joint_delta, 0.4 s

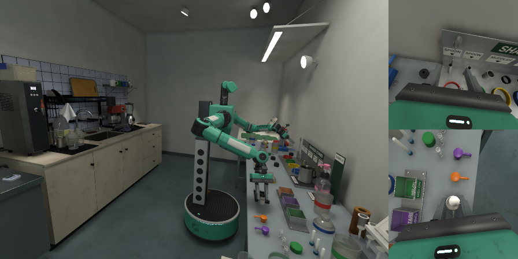R joints 88 103 -110 106 -123 65 -92, 368 -730 87, 12 -41 -91, -96 -27 0, 32. L joints 51 42 -54 105 23 -70 52, 726 230 184, 79 0 -61, -2 -100 -1, 60. Torso joints 637. Base. Camera 230 -1623 605, -26 94 -20, 96 27 4

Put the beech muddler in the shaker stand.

R499459525592485550529494 L522521511613634336501500 B500500500
